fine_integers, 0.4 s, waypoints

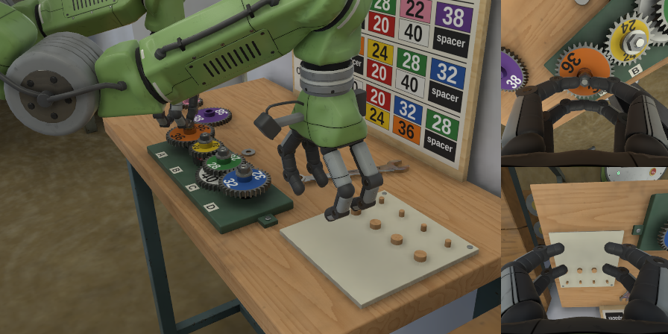R 431 -388 105, 0 0 -100, 0 100 0, 55, tips 19 -35 136, 18 36 135, -18 35 135, -18 -35 135. L 401 52 61, 0 0 -100, -64 -77 0, 11, tips 19 13 130, 18 -14 131, -18 -5 129, -18 5 129. Base. Camera 92 -864 466, 39 79 -47, 88 -47 -7
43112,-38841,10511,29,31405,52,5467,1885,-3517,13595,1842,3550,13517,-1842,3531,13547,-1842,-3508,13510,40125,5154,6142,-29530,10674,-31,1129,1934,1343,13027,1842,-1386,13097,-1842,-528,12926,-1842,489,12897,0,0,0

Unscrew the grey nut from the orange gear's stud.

43124,-38846,10504,58,31397,47,5489,1887,-3579,13573,1842,3605,13574,-1842,3563,13553,-1842,-3537,13516,39850,4576,6026,-30966,5275,-59,0,1887,-312,11979,1842,1227,11230,-1842,1687,11238,-1842,-1694,11174,9,-2,0
